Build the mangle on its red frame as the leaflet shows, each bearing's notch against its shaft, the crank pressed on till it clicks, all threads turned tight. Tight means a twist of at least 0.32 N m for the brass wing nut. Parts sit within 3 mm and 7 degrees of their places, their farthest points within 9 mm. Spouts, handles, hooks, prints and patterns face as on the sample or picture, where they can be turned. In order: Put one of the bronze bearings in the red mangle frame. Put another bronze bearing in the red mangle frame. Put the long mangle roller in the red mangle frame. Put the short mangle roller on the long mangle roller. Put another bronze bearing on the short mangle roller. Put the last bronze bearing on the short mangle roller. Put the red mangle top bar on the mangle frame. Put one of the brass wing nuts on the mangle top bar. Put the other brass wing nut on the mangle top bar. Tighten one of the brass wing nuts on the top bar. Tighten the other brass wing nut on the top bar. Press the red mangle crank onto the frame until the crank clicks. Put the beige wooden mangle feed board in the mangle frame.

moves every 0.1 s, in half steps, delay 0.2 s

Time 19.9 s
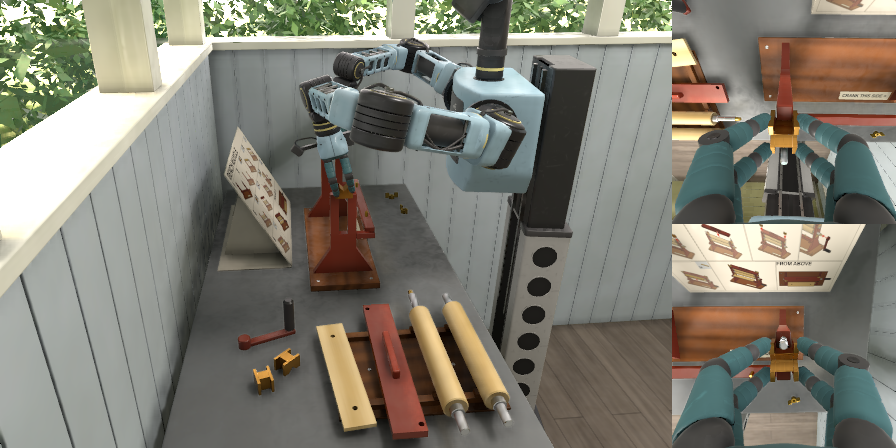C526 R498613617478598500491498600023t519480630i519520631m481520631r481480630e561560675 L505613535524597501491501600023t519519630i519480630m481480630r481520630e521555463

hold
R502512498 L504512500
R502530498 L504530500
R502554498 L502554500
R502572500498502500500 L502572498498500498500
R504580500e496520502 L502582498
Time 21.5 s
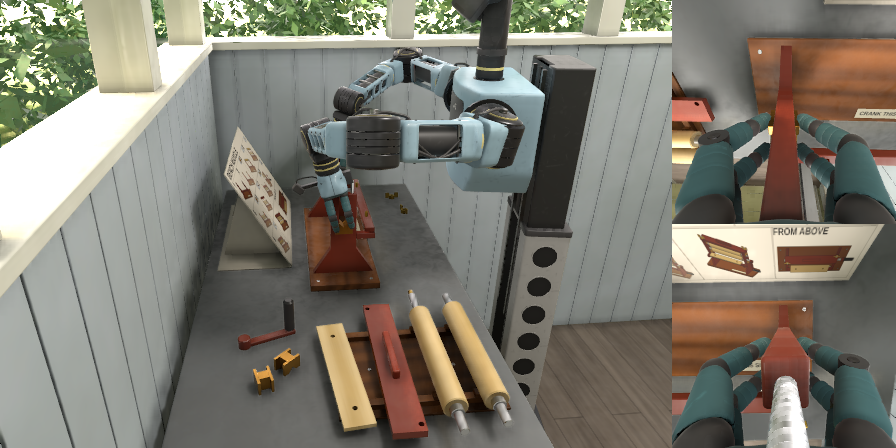C526 R498636617478598499492499600023t519480630i519520631m481520631r481480630e559567675 L505636535525597500491502600023t519520630i519480630m481480630r481520630e518564465

R502498498t500501500i500501500m500501500r500501500 L502498500t500499500i500499500m500499500r500499500
R502496498t500498500i500502500m500502500r500498500 Lt500502500i500498500m500498500r500502500
Rt500496500i500504500m500504500r500496500 Lt500504500i500496500m500496500r500504500
Rt500494500i500505500m500505500r500494500 Lt500506500i500495500m500495500r500506500
R502496500t500494500i500505500m500505500r500494500 L502496498t500506500i500495500m500495500r500506500
R502488500t500497500r500496500 L502486498t500504501r500504500
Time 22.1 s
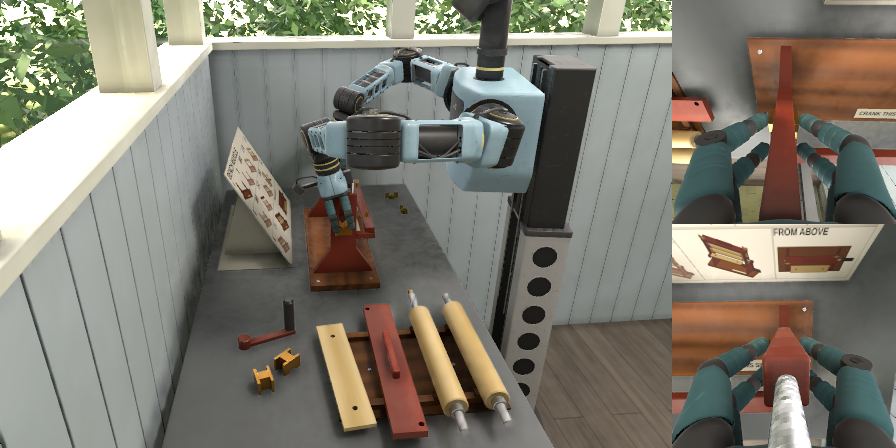C526 R498635617478598499492499600031t519477630i519523631m481524631r481477631e559567675 L505636535525597500491502600031t519523630i519476631m481476631r481523631e518564465

R502474500 L502470498
R502450500 L504444500e506472499
R502426500 L504418500500502500500t500506500i500493500m500493500r500507500e510462497
R504400504500500498500 L504390500t500507500m500493500e513454495
R507384511500500496500 L504372496500500500500e516450496
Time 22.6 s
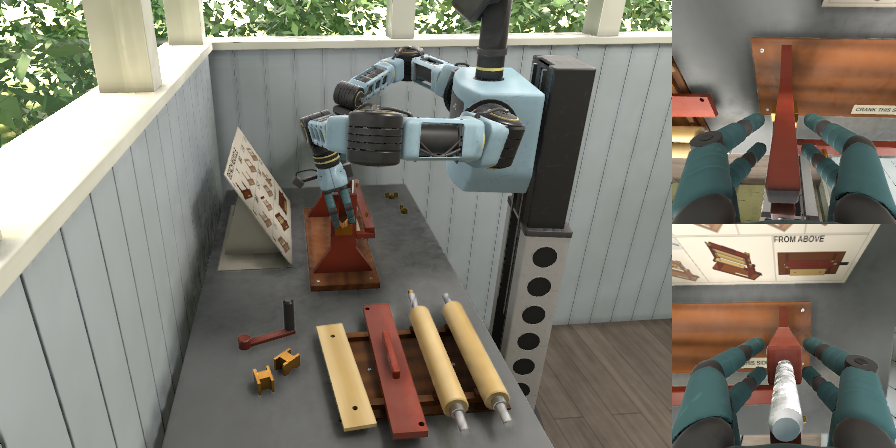C526 R498630617478598499492499600039t519472630i519528631m481528631r481472631e560566675 L505630535524597500491502600040t519528631i519472631m481472631r481528631e519562464

R513378525501500492500 L501364488500496500500r500503500
R520380538501500488500 L501372474498490500500
R529394559500500482500 L498412442494478503500
R536412577502498478500e535486510 L496462406490464505500
R539434582501498476500 L495512382489454507500
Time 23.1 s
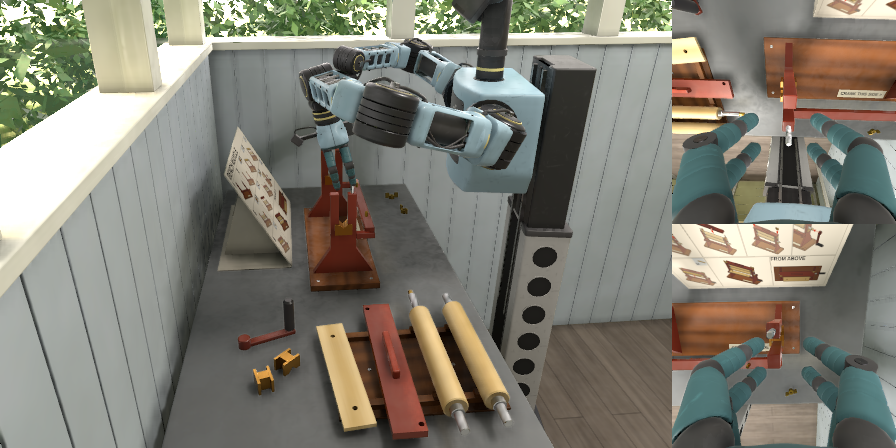C526 R500607622482598499492500600039t519472630i519528631m481528631r481472631e564560676 L505604532524597501488502599053t519535631i519466631m481466631r481534631e522552462

R538450576501500476500 L494544374489450507500
R531468561502500480500 L494562372489448507500
R523478544502500486500 L494568374489448509500e574542426
R513488527 L494568374489448509500
L496568374489450509500
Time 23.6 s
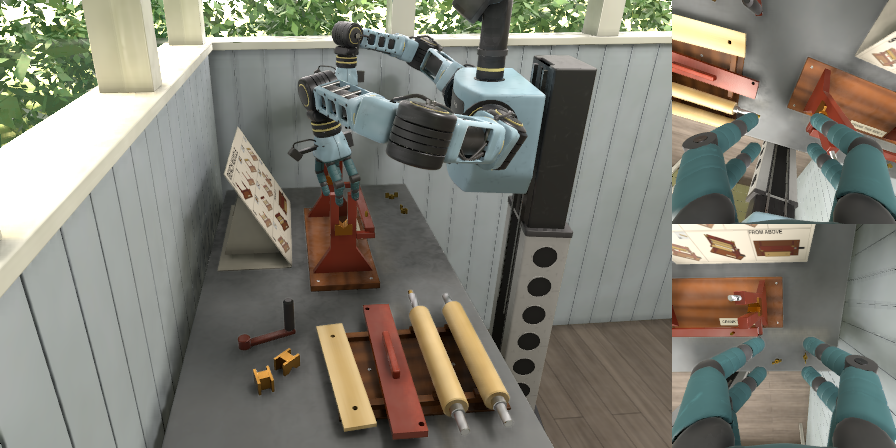C526 R508595637497600499491501600039t519472630i519528631m481528631r481472631e571559678 L503608509518598501456507590053t519535631i519466631m481466631r481535631e535556446

R504498504502500498500 L496568372491450509500
L496570372491448509500
L494570372493448509500
L494570374493448509500
L494570374493448509500
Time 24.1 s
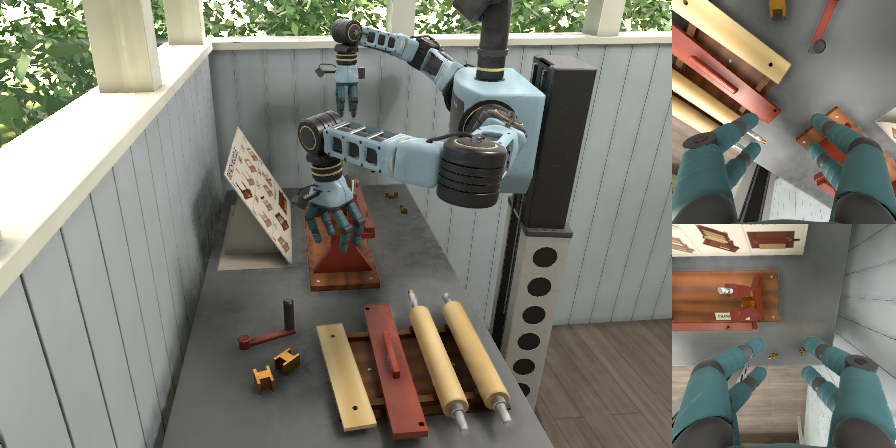C526 R509594639500600500491500600039t519472630i519528631m481528631r481472631e572560678 L501622482511599501426507567053t519535631i519466631m481466631r481535631e552566433

L496570374493448509500
L496570374493448509500
L497568376495450509500
L496562386495454509500
L497554400495460509500
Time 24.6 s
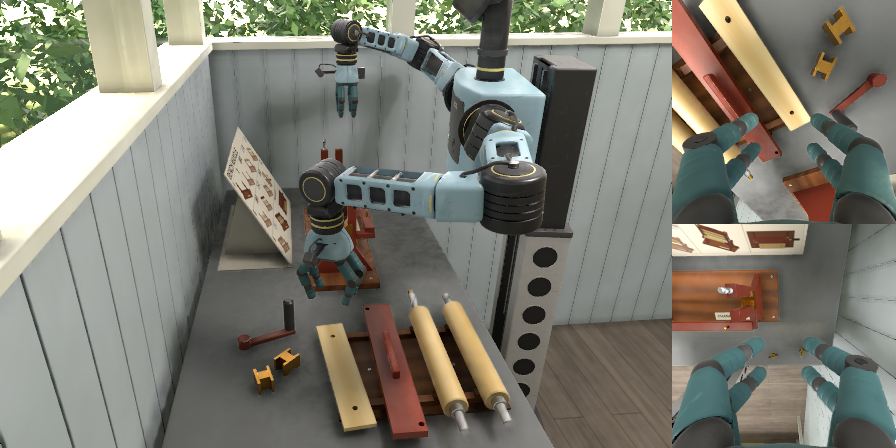C526 R509594639500600500491500600039t519472630i519528631m481528631r481472631e571560678 L499636457505600502406504535053t519535631i519466631m481466631r481535631e567574428

L500542422497468506500
L500530444497476506500
L501518468
L500508484498494502500
L503502494
